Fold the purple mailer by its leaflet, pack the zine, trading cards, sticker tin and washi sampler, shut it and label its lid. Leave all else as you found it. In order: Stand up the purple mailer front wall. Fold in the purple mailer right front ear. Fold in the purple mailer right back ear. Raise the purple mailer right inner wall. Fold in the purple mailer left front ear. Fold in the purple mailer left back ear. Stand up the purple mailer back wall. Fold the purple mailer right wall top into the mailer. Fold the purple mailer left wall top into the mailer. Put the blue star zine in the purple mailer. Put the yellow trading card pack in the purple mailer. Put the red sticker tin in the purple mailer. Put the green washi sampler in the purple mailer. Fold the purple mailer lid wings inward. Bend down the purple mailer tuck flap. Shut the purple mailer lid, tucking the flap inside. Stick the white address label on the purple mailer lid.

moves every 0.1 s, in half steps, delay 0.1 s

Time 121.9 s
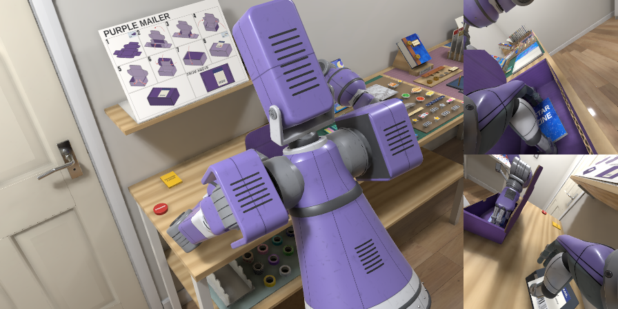C534 R542701581500600500405500469044t515517624i522576626m504577625r487576621e595669529 L517729515500600501426500433085t515505624i524405625m506406625r490457555e444698452

L495400498t500506499r500501505e485458538
L476380484500506500500t500503499i500494499m500493500r500501505
L454386464498512501500r500501506
L438396451498518501500r500501505
L429404446498518501500r500501504
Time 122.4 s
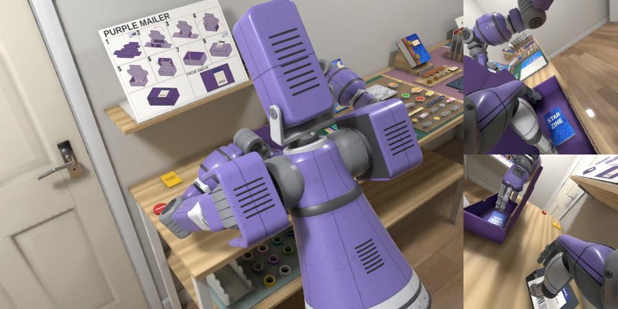C534 R542701581500600500405500469044t515517624i522576626m504577625r487576621e595669529 L512706511500600500423500436096t515511623i524396625m507394625r490459562e438689458

L425406446497518499500
L420412450497516499500
L407422459
L392434471498498501500
L381458493498484501500
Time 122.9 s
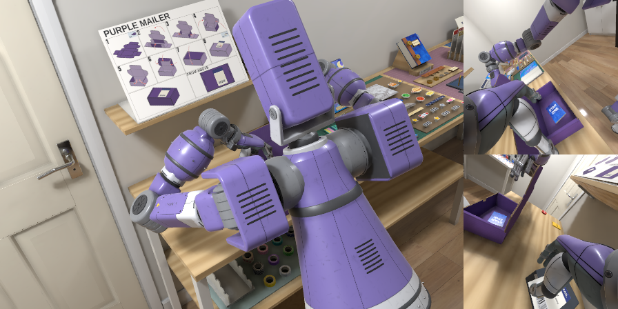C534 R542701581500600500405500469044t515517624i522576626m504577625r487576621e595669529 L492682498500600500415500447096t515511623i524395624m507394625r490460566e422675449

L374484513500472500500
L383516535500460500500
L390540554500450500500
L404560568500444500500
L416570576501442502500
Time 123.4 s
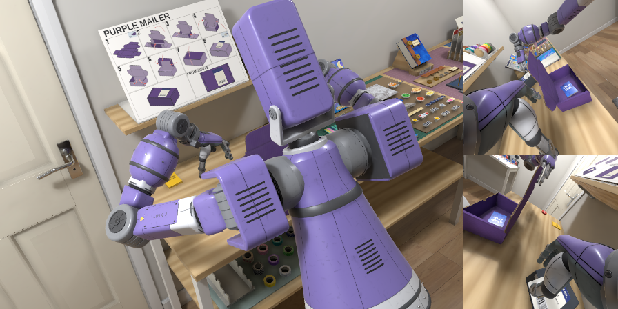C534 R542701581500600500405500469044t515517624i522576626m504577625r487576621e595669529 L461681503501600500433501426096t515511623i524395624m506394625r490460566e413671432

L426576579501440502500
L433578580501440502500
L436582583501440502500
L442578583503442501500
L443578585503440501500
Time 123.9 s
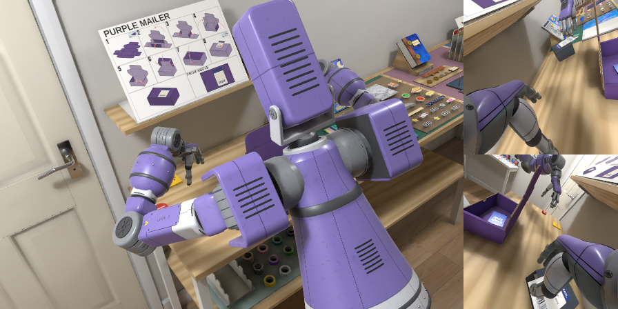C534 R542701581500600500405500469044t515517624i522576626m504577625r487576621e595669529 L442700523500600500480500402096t515511623i524395624m506394625r490460566e417678433

L441572585503438503500
L435564586503440503500
L426556589503440501500
L415544589503442501500
L412530582501448504500
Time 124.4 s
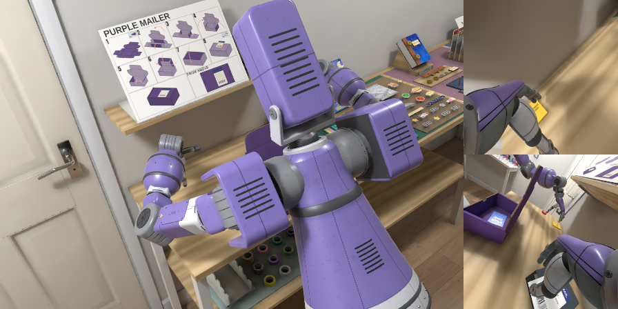C534 R542701581500600500405500469044t515517624i522576626m504577625r487576621e595669529 L424717545501600501533500406096t515511623i524395624m506394625r490460566e427684448

L442516551501468504500
L481506518
hold
L501500502
hold
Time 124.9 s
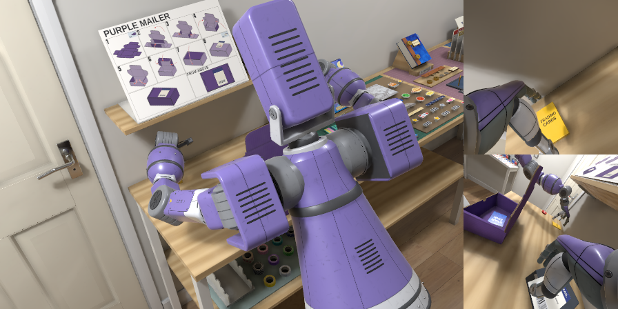C534 R542701581500600500405500469044t515517624i522576626m504577625r487576621e595669529 L412721556500600501555501416096t515511623i524395624m506394625r490460566e433681460

hold
L497508503i500501501m500501500
L496518506
L496530506
L499536503
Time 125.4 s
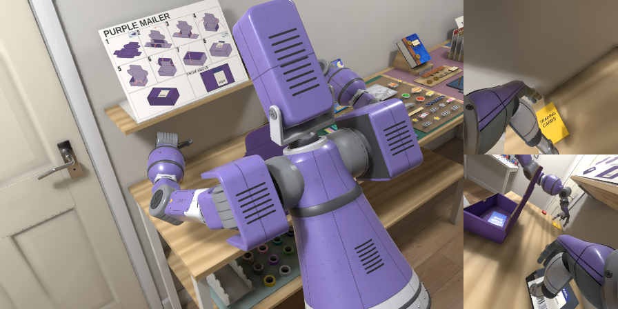C534 R542701581500600500405500469044t515517624i522576626m504577625r487576621e595669529 L412723557499600501555502416096t515511623i524396625m506395625r490460566e434681461

L500532500
L500520500
L500510500
hold
hold
